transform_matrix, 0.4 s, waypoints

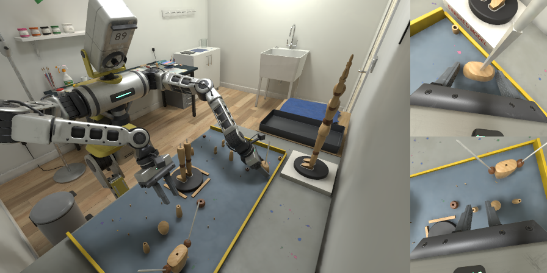R 529 -180 143, 50 0 -87, 0 -100 0, 30. L 686 239 30, 54 39 -75, 58 -81 0, 82. Base. Camera 867 -454 643, -49 68 -55, 82 58 -2
right matrix: 0.867 -0.002 0.499 0.529 -0.003 -1.000 0.002 -0.180 0.499 -0.003 -0.867 0.143; gripper: 0.030
left matrix: 0.606 0.584 0.540 0.686 0.436 -0.812 0.389 0.239 0.665 -0.001 -0.746 0.030; gripper: 0.082
base: 0.000 0.000 0.000

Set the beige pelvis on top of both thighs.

right matrix: 0.867 -0.002 0.499 0.529 -0.003 -1.000 0.002 -0.180 0.499 -0.003 -0.867 0.142
left matrix: 0.603 0.583 0.545 0.690 0.434 -0.813 0.390 0.241 0.670 0.002 -0.742 0.026
